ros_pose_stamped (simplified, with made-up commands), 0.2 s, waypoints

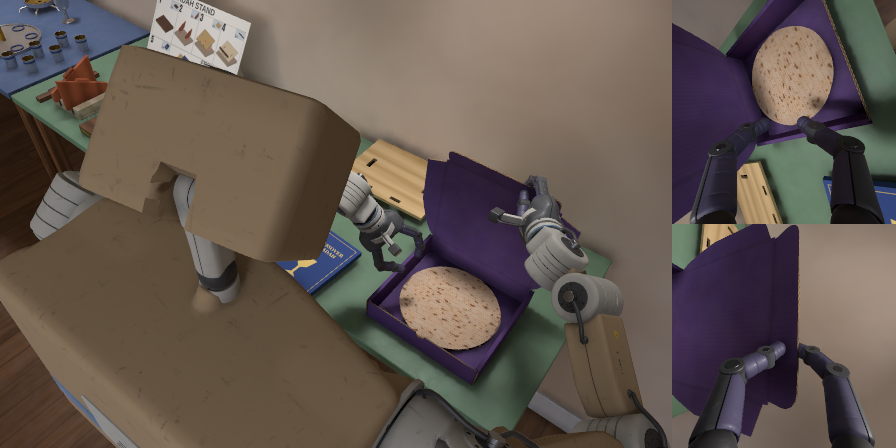R 630 -130 1110, 84 47 -27, 32 -2 95, 3, tips 0 -6 144, 0 13 147. L 501 22 927, 38 -42 -82, -78 33 -53, 30, tips 0 23 146, 0 -23 147. Base. Camera -176 -277 1771, 57 41 -72, 60 -80 2
right_pose: {position: {x: 0.6296, y: -0.1296, z: 1.1099}, orientation: {x: 0.460, y: 0.652, z: 0.545, w: 0.259}}
right_gripper: {position: 0.0028}
right_thumb: {thumb_x: 0.0000, thumb_y: -0.0062, thumb_z: 0.1443}
right_index: {index_x: 0.0000, index_y: 0.0132, index_z: 0.1469}
left_pose: {position: {x: 0.5010, y: 0.0223, z: 0.9273}, orientation: {x: -0.498, y: 0.814, z: -0.294, w: 0.056}}
left_gripper: {position: 0.0298}
left_thumb: {thumb_x: 0.0000, thumb_y: 0.0233, thumb_z: 0.1464}
left_index: {index_x: 0.0000, index_y: -0.0230, index_z: 0.1469}
base: {forward: 0.0000, left: 0.0000, turn_left: 0.000}

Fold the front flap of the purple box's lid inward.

right_pose: {position: {x: 0.6249, y: -0.1296, z: 1.1001}, orientation: {x: 0.409, y: 0.629, z: 0.580, w: 0.318}}
right_gripper: {position: 0.0000}
right_thumb: {thumb_x: 0.0000, thumb_y: 0.0054, thumb_z: 0.1386}
right_index: {index_x: 0.0000, index_y: -0.0105, index_z: 0.1345}
left_pose: {position: {x: 0.5079, y: 0.0321, z: 0.9403}, orientation: {x: -0.539, y: 0.778, z: -0.319, w: 0.040}}
left_thumb: {thumb_x: 0.0000, thumb_y: 0.0241, thumb_z: 0.1459}
left_index: {index_x: 0.0000, index_y: -0.0233, index_z: 0.1465}
